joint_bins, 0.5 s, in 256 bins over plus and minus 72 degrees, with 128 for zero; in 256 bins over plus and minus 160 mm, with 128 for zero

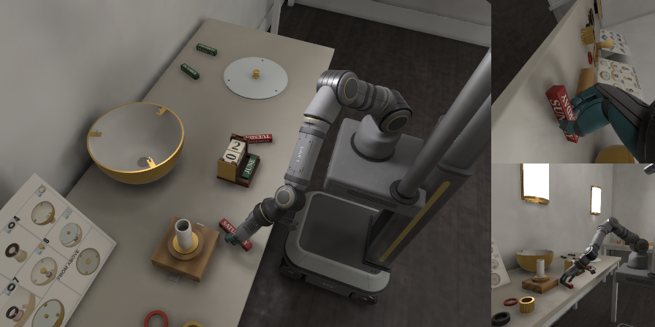R joints -34 51 41 92 -102 43 57, 376 466 799, 46 -21 -87, 41 91 0, 18, tips 13 23 104, 18 53 105, 3 54 105. Torso joints 467. Base. Camera 228 927 1759, 17 -59 -79, -94 -34 5

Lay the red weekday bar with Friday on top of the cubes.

136 118 133 133 136 119 114 8 128 130 127 128 125 127 128 127 128 128 128 128 128
